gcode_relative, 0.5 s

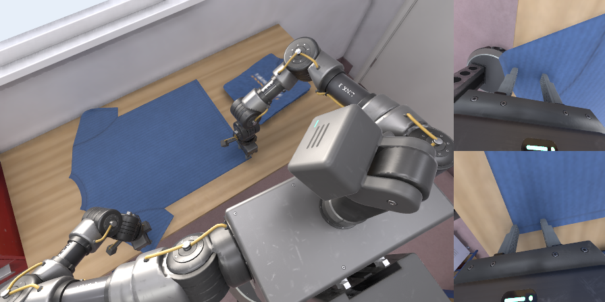R 426 -39 22, -1 0 -100, 100 9 -1, 45. L 282 447 23, 0 0 -100, 100 10 0, 47. Base. Camera 48 202 1021, 38 -16 -91, -43 -90 -2

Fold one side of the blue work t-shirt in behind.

T1 G91 G1 X0.2 Y-0.1 Z-1.3
T2 G91 G1 X-0.4 Y0.3 Z-2.0
